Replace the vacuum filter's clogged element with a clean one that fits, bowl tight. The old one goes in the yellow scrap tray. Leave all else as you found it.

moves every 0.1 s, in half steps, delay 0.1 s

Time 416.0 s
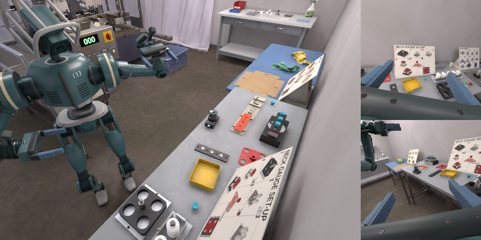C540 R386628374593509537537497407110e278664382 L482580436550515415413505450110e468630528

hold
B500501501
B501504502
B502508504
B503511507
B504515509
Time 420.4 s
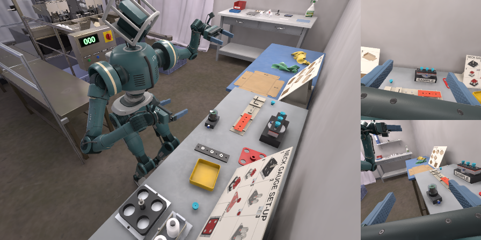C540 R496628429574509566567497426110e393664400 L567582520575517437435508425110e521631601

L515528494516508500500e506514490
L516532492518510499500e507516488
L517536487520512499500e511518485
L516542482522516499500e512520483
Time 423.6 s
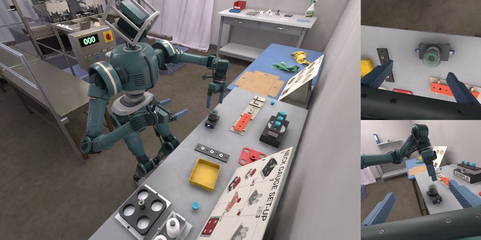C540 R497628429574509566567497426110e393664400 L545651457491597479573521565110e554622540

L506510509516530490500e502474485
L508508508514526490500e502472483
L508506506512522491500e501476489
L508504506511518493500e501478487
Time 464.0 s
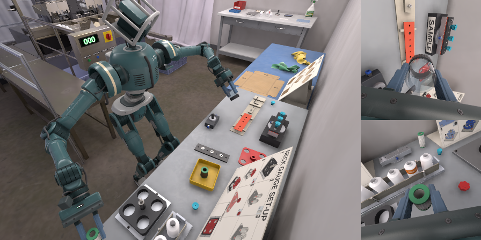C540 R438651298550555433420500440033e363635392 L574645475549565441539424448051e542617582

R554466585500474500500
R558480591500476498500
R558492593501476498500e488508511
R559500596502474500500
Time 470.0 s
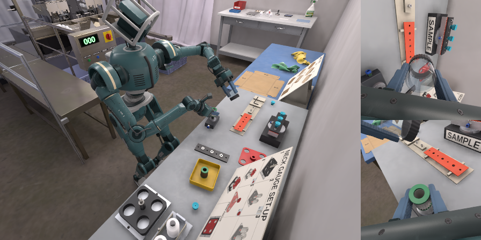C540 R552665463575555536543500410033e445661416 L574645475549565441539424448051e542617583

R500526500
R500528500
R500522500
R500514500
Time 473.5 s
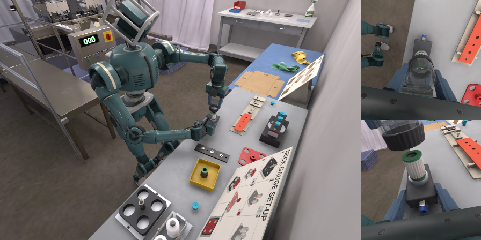C540 R544681455547540579586500449056e443661413 L546654461500600500582500443051e554616534

L500556500
L500558500
L500548500
L500530500500502500500
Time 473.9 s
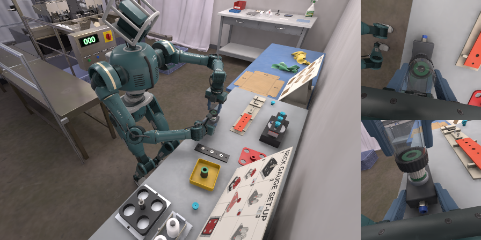C540 R544681455547540579586500449056e443661413 L546664461500600500582501443051e554621535

L500514500
hold
hold
hold
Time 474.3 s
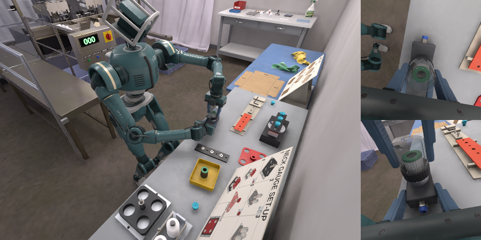C540 R544681455547540579586500449056e443661413 L546668461500600500581501442051e553622535

L501502498
L501506498
L500510498
L500510500
L500510500
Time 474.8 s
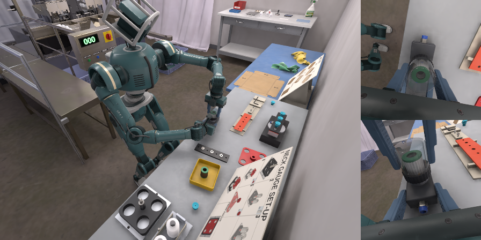C540 R544681455547540579586500449056e443661413 L546670461500600500581501442051e553623535

L500508500500506500500
L500504502500544500500
L500504502500586500500
L500504500500608500500
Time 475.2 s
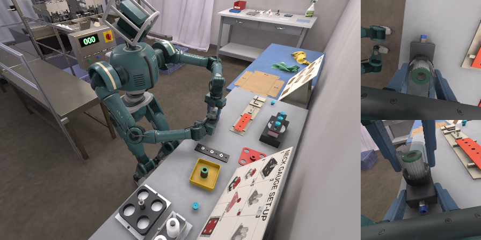C540 R545681455547540578586500449056e443661413 L546671460500600500573500432051e553623535

L500504500502614501500e502488500
L502504500502614501500
L500504500502614501500
L500504500502614500500
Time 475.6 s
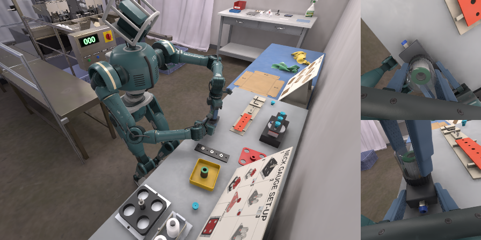C540 R545681455547540578586500448056e443661413 L546671461500600500501500400051e554621535

L500504500502614500500
L502504500502614500500
L502504500502614500500
L502504500502614500500
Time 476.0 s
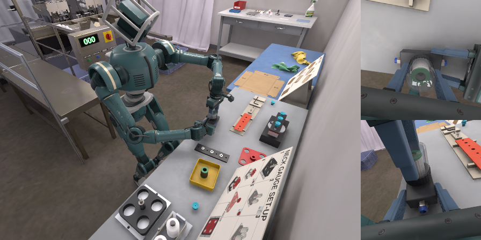C540 R545681455547540578586500448056e443661413 L546671461500600499427500432051e554620536

L500504500502614500500
L500504500502614500500
L500504500502614500500
L500504500502614500500e501488498
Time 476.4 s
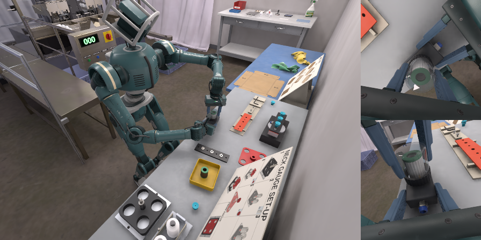C540 R545681455547540578586500448056e443661413 L546671461500600499400500509051e554619536

L500504500501614498500
L500504500501616498500
L500504500501616498500
L500504500501614498500
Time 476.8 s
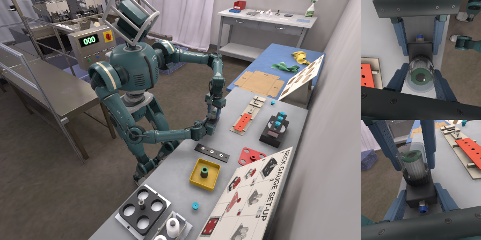C540 R545681455547540578586499449056e443661413 L546671461500600499440500580051e554618536

L500504500501614498500
L500504500502614500500
L500504500500614500500
L500504500500614500500
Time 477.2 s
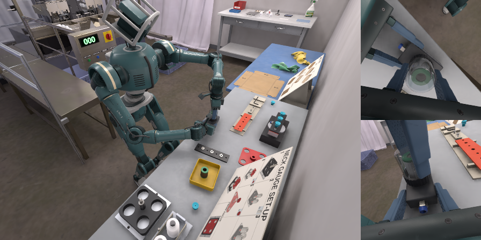C540 R545681455547540578586500449056e443661413 L546671461500600500519501598051e554617536

L500504500500614500500
L500504500500614500500
L500502500500604500500
L500502500500566500500
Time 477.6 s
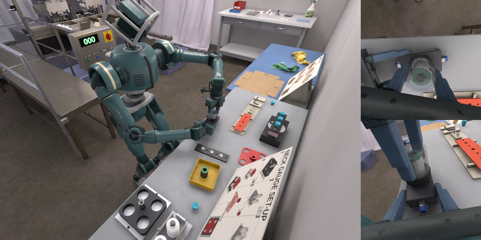C540 R545681455547540578586500448056e443661413 L546671460500600500585501552051e554616536

L500502500500526500500
hold
hold
L500502500500498500510
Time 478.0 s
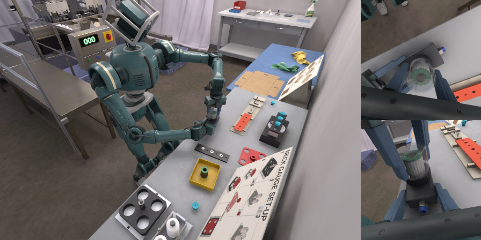C540 R545681455547540578586500448056e443661413 L546671460500600500597501525051e554616536

L500502500500488500509
L500502500500452500500e500496502
L500500500500414500500
L500500500500394498500
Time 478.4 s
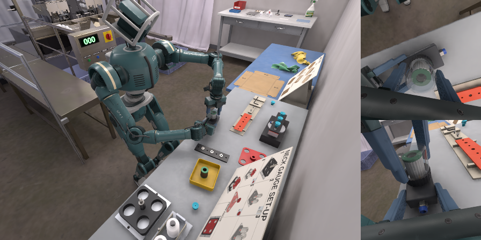C540 R545681455547540578586500449056e443661413 L546672460499600500592501540060e554616536

L500500500500388498500
L500500500500386500500
L500500500500386500500
L500500500500388500500
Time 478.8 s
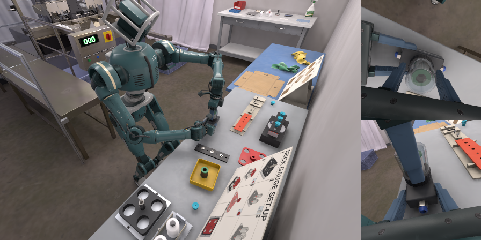C540 R545681455547540578586500449056e443661413 L546672460500600500534500594060e554617536

L500500500500388498500
L500500500500386498500e500498502
L500500500498388500500
L500500502498388500500
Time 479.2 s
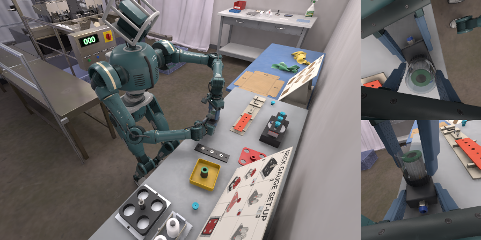C540 R545681455547540578586500449056e443661413 L546672460501600500453500588060e554618535

L500500502500386500500
L500500500500388498500
L500500500500388498500
L500500500500388500500
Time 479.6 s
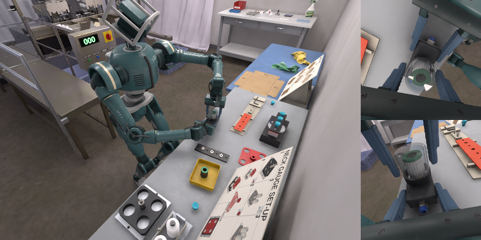C540 R545681455547540578586500449056e443661413 L546672461501600500403501525060e554619536

L500500500500386500500
L500500500500386500500
L500500500500388500500
L500500500500388498500e500500498
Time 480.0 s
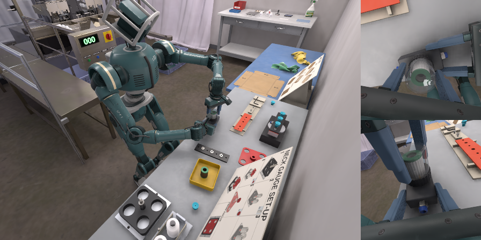C540 R545681455547540578586500449056e443661413 L546672461500600500417500445060e554620535

L500500500500388498500
L500500500500388500500
L500500500500396500500
L500500500500436500500
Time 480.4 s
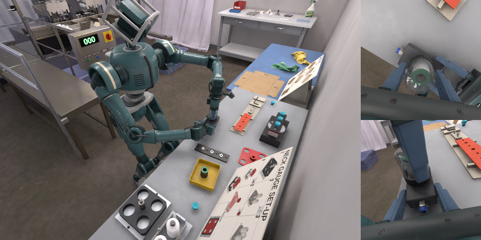C540 R545681455547540578586500449056e443661413 L546671461500600500485500401060e554621535

L498500500500478500500
hold
L500500500500500500480
hold
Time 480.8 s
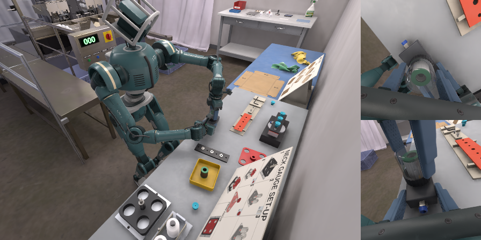C540 R545681455547540578586500449056e443661413 L546672461500600500513500401060e553622535

hold
hold
L500500500500508500500
L500500500500546500500
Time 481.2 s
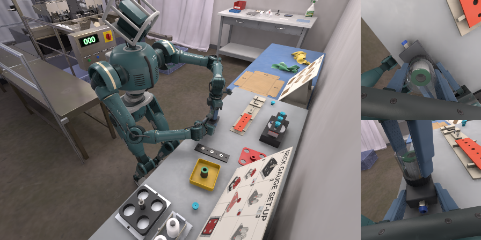C540 R545681455547540578586500449056e443661413 L546672461500600500513500401051e553622535

L500500500500588500500
L500500500500608500500
L500500500500612500500
L500500500500614500500
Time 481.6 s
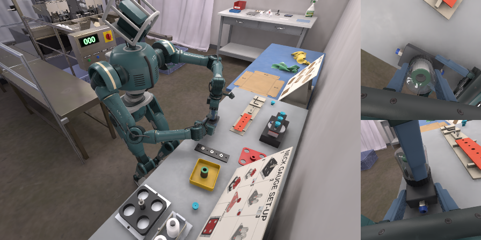C540 R545681455547540578586500449056e443661413 L546672460500600500461500408050e554621535

L500500500502614500500
L500500500502612500500
L500500500502612500500
L500500500502614500500e502488500
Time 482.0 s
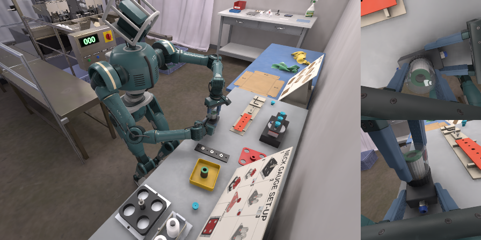C540 R545681455547540578586500449056e443661413 L546672460500600500406500467050e554620536

L500500500502614500500
L500500500502612500500
L500500500502612500500
L500500500502614500500
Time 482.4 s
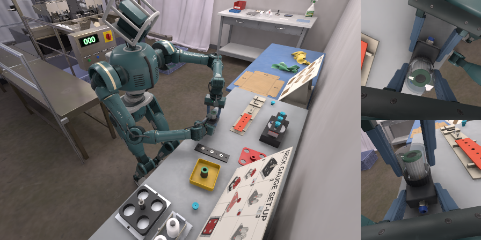C540 R545681455547540578586500449056e443661413 L546672460500600499412501548050e554618536

L500500500502614500500
L502500500502612500500
L502500500502612500500
L502500500502614500500
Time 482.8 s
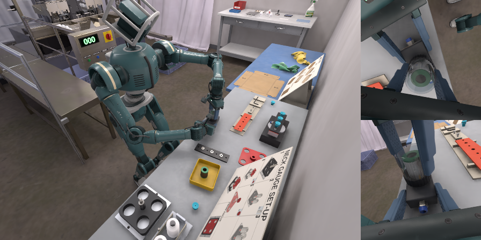C540 R545681455547540578586500449056e443661413 L546672460500600499477501597050e554618536

L500500500502614500500
L500500500501612498500e501486496
L500500500500612498500
L502500500502614500500
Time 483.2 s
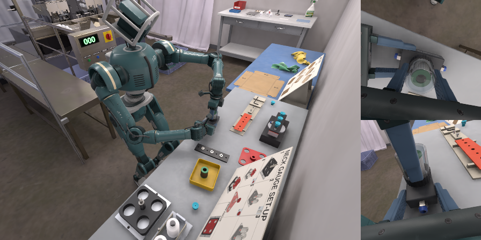C540 R545681455547540578586499448056e443661413 L546672461499600499565501576050e554616536

L502500500502606500500
L500500500501566498500
L500500500500524498500
hold
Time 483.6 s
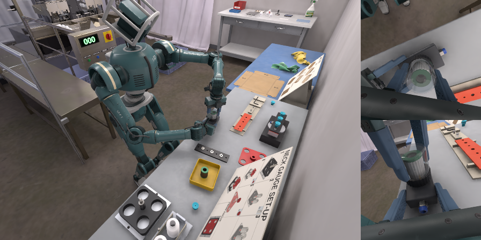C540 R545681455547540578586500448056e443661413 L546672461499600500596501527050e554616536

hold
L500498500501498498510
L500498500501488498500
L502500500500452498500
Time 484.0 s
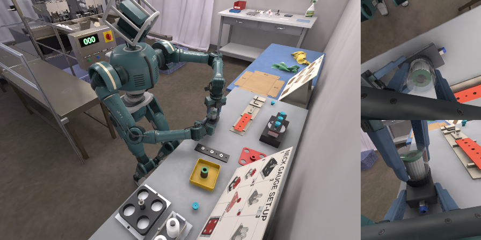C540 R545681455547540578586499449056e443661413 L546672461499600499597501525051e554616536

L500500500500414500500
L500500500500392500500
L500500500500388500500
L500502500500388500500
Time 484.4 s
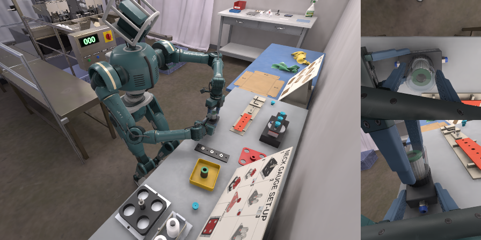C540 R545681455547540578586500449056e443661413 L546672460500600500570500572060e554616536

L500500500500386500500
L500500500500386498500
L500500500500388498500
L500500500500388500500e500498500
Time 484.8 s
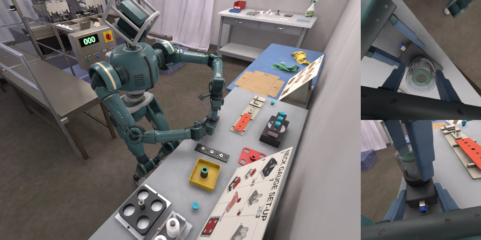C540 R545681455547540578586500449056e443661413 L546672460500600500493500600060e554618536

L500500500500386500500
L500500500500388498500
L500500502500388498500
L500500500498388500500
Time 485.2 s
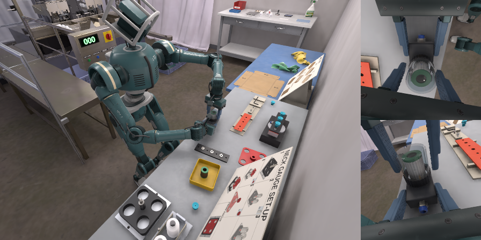C540 R545681455547540578586500449056e443661413 L546672460501600500422500562060e554618535

L500500500498386500500
L500500500500386498500
L500500500500388498500
L498500500500388500500
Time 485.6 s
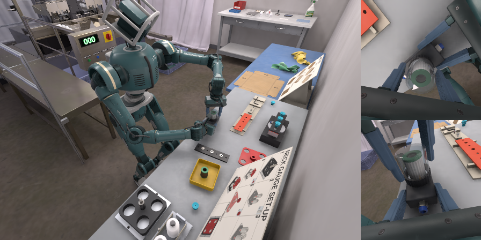C540 R545681455547540578586500449056e443661413 L546672460500600500401500483060e554620536

L499500502500388500500
L500500500500388500500e500500500
L500500500500386500500
L500500500500388500500
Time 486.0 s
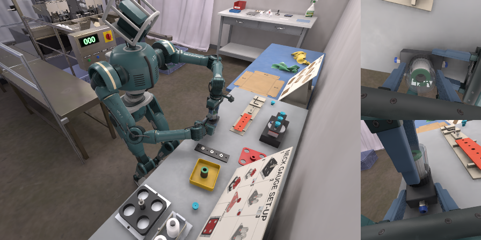C540 R545681455547540578586500449056e443661413 L546672461500600500446500416060e554621535

L500500500500398498500
L500500500500436498500
L500500500500476500500
L500500500
